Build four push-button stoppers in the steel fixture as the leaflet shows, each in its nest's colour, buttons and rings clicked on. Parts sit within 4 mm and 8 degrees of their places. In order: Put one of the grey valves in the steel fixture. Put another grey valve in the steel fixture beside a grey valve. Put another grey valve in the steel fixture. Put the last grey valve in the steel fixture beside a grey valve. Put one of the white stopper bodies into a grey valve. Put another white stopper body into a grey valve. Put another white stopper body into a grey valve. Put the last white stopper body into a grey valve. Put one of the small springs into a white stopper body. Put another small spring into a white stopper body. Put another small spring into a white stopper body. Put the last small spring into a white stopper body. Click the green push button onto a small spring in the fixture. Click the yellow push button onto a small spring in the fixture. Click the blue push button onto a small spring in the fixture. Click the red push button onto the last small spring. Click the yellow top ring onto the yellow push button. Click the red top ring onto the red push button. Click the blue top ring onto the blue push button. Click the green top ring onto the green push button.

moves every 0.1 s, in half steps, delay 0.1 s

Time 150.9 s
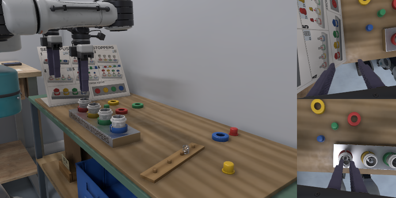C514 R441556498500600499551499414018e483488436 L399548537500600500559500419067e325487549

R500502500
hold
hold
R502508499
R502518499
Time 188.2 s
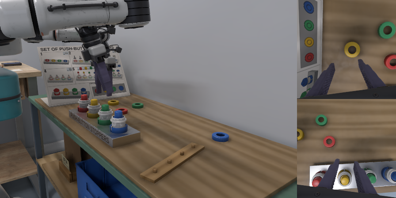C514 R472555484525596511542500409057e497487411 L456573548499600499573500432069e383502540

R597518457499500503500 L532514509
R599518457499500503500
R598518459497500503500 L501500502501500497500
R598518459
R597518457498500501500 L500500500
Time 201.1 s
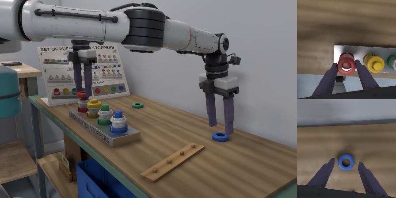C514 R562575445515599506542500409069e502499385 L441560498500600500574500433052e380494543

hold
R500502500 L500502500
R500514500 L500510500
R500528500 L500520500
R501530502 L502524499500502500500
R500524500500500500470 L502522499
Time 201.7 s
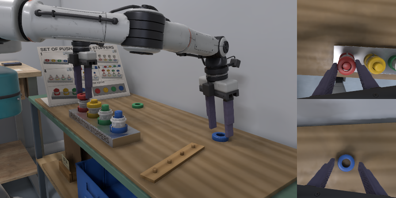C514 R562578445515599507542500409069e501500386 L441563498500600500574500433052e380495543

R500514500 L500520500
R500506500 L498518501
R500504500 L498524501
L497528499
hold
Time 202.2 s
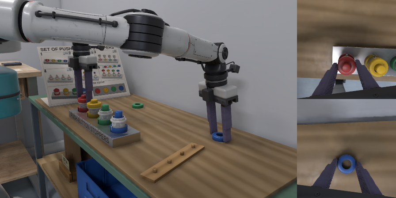C514 R562581445515599507542500409052e501502387 L441566498501600500574500432052e380497542

hold
L498516501
L498506501
L498504501
hold
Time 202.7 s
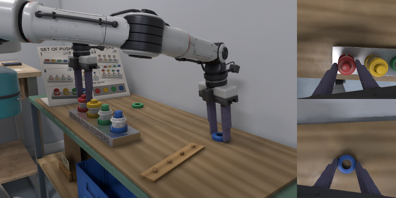C514 R562581445515599507542500409052e501502386 L441565498501600500574500432052e380497542

hold
L500500500500500500500
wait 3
R496480500 L500502500500500500517
R486458501
R459448499 L500500500
R428452498 L500498500
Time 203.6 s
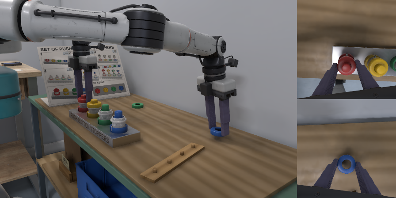C514 R559575445515599507542500409052e502500384 L441565498501600500574500432053e380497542

R411454498 L500478500501500502500
R405454499 L501454502
R402456498 L510430509503502497500
R402456498 L523422519506506493500
R402456498 L547448537510508492500
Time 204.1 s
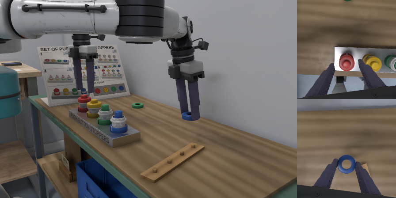C514 R534563444516598507542499409052e500494369 L443554500502600502573500431069e380492542

R402456498 L571486556510508492500
R404458497 L581520563509508490500
R402458498 L578542562511508489500
R400458498 L577552560511508489500
R403460500e501476508 L577552560509508490500
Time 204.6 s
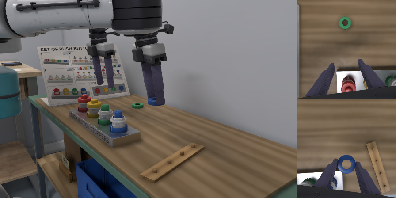C514 R507551444516598507542499409052e499490364 L462555514510599510567500426069e386490539

R400474498 L577554560508508488500
R400494498 L577554560510508487500
R418528500 L575552561510508487500
R444558500 L573550555510508487500
R468564500 L561542547507506491500
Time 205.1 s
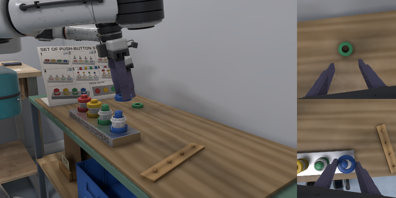C514 R483550443516599506542499409052e500487369 L483569531520597516562500421069e394498533

R487550501 L546532536505504491500
R496526500 L525518520
hold
hold
L500502500
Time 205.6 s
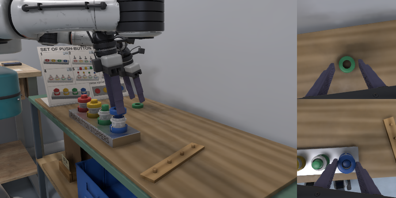C514 R480559443515599507542500409052e500492370 L491575537525595518559500420069e400502527

hold
hold
R503500501
hold
R502500499
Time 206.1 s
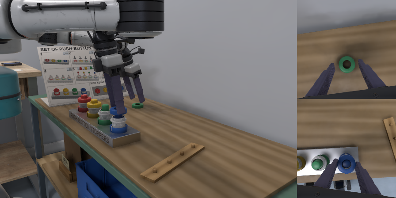C514 R481559443515599507542500409052e500492370 L491575537525595519560500420069e399502527

hold
hold
hold
R500510500 L500514500
R498522501501500502500 L500528500
R498526501 L502530499500502500500
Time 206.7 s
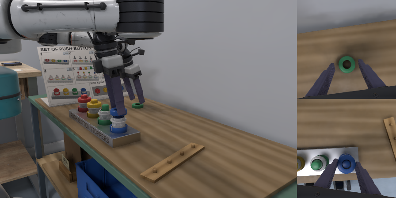C514 R481561443515599506542500409052e500492370 L491577537525595519560500420069e400503527

R500522500 L503524501500502500470
R500520500 L500514500
R502518499 L500506500
R500522500
R500526500
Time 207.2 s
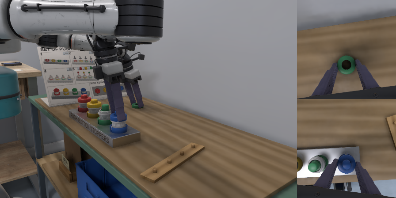C514 R481565443515599507542500409052e500494370 L491581537525595518559500419052e400505526

R500526500
hold
R499516498
R499506498
R499504498
hold
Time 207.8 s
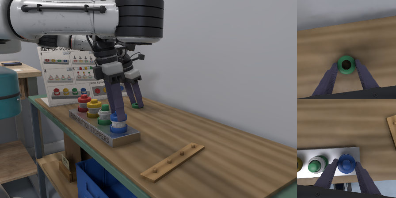C514 R481565444515599507542500409052e500494370 L491581537525595518559500419052e400505526

L501504502
hold
R500500500500500500500
hold
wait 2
R501502502500500500517 L499482496
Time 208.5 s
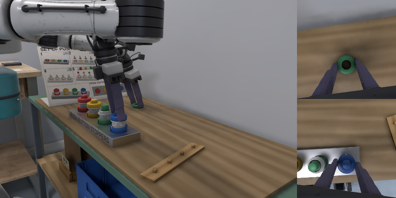C514 R481565443515599507542501409052e500494369 L491581537525595518559500419052e400505526

L497460486
L488448459
R500498500 L480450433
R499482498498500501500 L475454420
R500462496 L473456414
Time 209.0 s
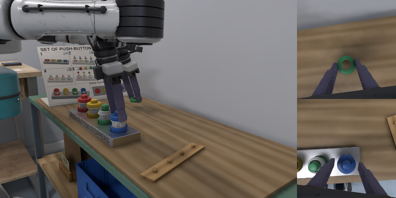C514 R481565444515599507542501409069e500494370 L489571528526595519559500419052e398500529

R506442493498500505500 L471456410
R516430485497500508500 L470458408
R534436472495500510500 L472458408
R551454456494500511500 L472456408
R564480449494500511500 L472456408
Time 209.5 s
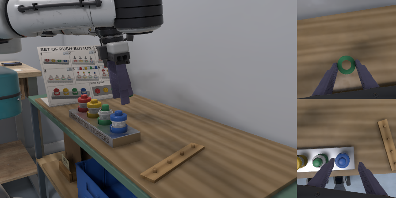C514 R485549440509599505542501409069e499489364 L481559504526595519559500419052e398493529

R564500449494500511500 L473458410
R553508455495500509500 L471460410
R541508467 L471462410
R523504482498500501500 L472476406
L472496408
